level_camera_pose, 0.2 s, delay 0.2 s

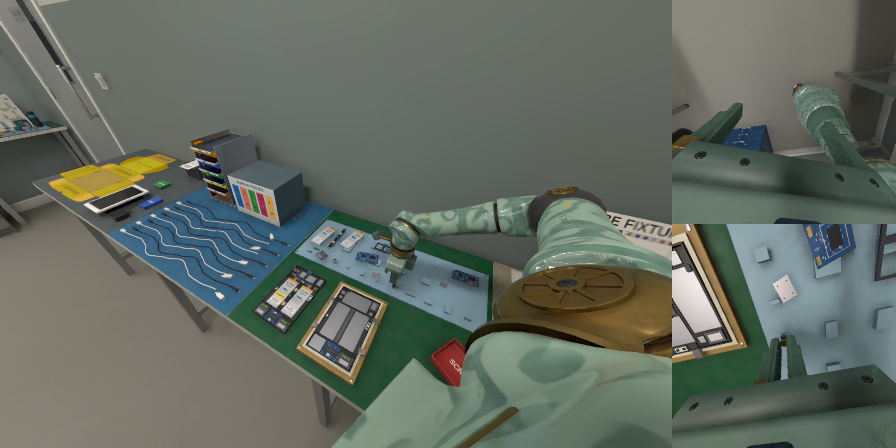R 186 580 454, 0 100 1, 50 -1 87, 9. L -481 368 -119, 0 100 0, 79 0 62, 110. Base. Camera 1529, 0 62 78, 100 0 0
R546645364500600501550499587009 L380592220500600500579500562110 B500500500

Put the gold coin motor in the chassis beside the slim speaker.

R532645346500600500550500587008
